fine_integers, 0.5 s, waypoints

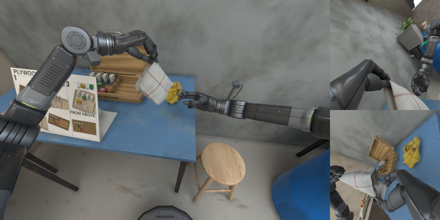R 531 -78 185, -24 96 12, 92 27 -30, 44, tips 15 17 124, 24 76 125, 6 76 125, -10 40 66, -22 39 60. L 560 39 348, 26 -60 -76, -29 70 -65, 0, tips 15 -40 126, 22 -52 126, 4 -50 127, -13 -47 122, -28 -49 109. Base. Head 0 42. Camera 116 -1 560, 69 0 -73, 0 -100 0
53121,-7818,18484,-10968,-10361,-8288,4351,1490,1750,12410,2352,7598,12528,637,7602,12523,-1002,4012,6645,-2154,3920,5994,55974,3915,34771,-5597,27643,-10160,0,1507,-4013,12602,2243,-5182,12616,430,-5043,12682,-1297,-4692,12170,-2779,-4937,10909,0,0,0,-6,7324

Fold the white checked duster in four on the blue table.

53139,-7751,18460,-10969,-10358,-8289,4339,1502,1737,12409,2354,7642,12525,640,7595,12527,-984,4015,6609,-2101,3856,5945,56015,3984,34742,-5624,27639,-10151,0,1824,-7491,11008,1937,-3245,11765,506,-3993,12149,-1296,-4684,12169,-2770,-4933,10909,13,19,0,-17,7328
